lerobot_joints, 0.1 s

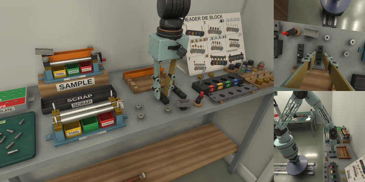R joints 12 45 105 0 30 -11, 779 -160 36, 0 0 -100, 1 100 0, 34. Torso joints 147. Base. Camera 235 219 472, 75 -36 -56, -42 -91 3
{"j1.pos": 12.0, "j2.pos": 44.6, "j3.pos": 105.0, "j4.pos": -0.2, "j5.pos": 30.4, "j6.pos": -11.2, "grip.pos": 19, "t1.pos": 147.4, "forward.pos": 0.0, "left.pos": 0.0, "turn_left.pos": 0.0}

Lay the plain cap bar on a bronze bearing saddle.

{"j1.pos": 12.0, "j2.pos": 44.6, "j3.pos": 104.9, "j4.pos": -0.2, "j5.pos": 30.4, "j6.pos": -11.2, "grip.pos": 7, "t1.pos": 147.4, "forward.pos": -0.1, "left.pos": 0.0, "turn_left.pos": 0.0}
